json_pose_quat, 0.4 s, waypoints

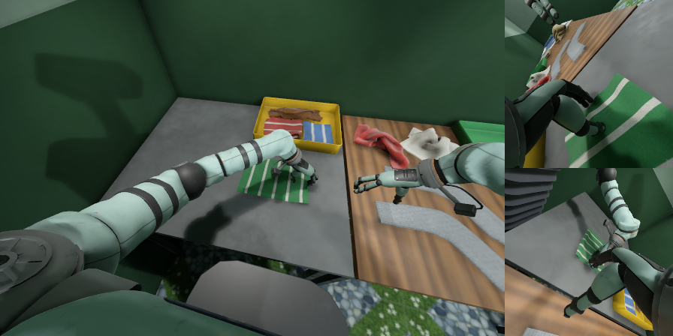R 426 -242 922, 0 0 -100, 15 99 0, 81, tips 13 -10 103, 18 89 104, 4 90 105. L 502 -56 799, -1 -1 -100, -3 100 -1, 42, tips 13 -12 104, 17 -67 105, 3 -66 105. Base. Head 14 49. Camera 121 18 1382, 56 16 -81, 25 -97 -3
{"right": {"position": [0.426, -0.242, 0.922], "rotation": [0.000, -0.073, -0.997, 0.001], "gripper": 0.081, "thumb": [0.013, -0.010, 0.103], "index": [0.018, 0.089, 0.104], "middle": [0.004, 0.090, 0.105]}, "left": {"position": [0.502, -0.056, 0.799], "rotation": [0.004, 0.015, -1.000, 0.003], "gripper": 0.042, "thumb": [0.013, -0.012, 0.104], "index": [0.017, -0.067, 0.105], "middle": [0.003, -0.066, 0.105]}, "base": [0.000, 0.000, 0.000], "head": [0.250, 0.848]}

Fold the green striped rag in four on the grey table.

{"right": {"thumb": [0.013, -0.010, 0.104], "index": [0.018, 0.089, 0.105]}, "left": {"position": [0.503, -0.052, 0.794], "gripper": 0.041, "thumb": [0.013, -0.011, 0.105], "middle": [0.003, -0.067, 0.105]}, "head": [0.248, 0.848]}
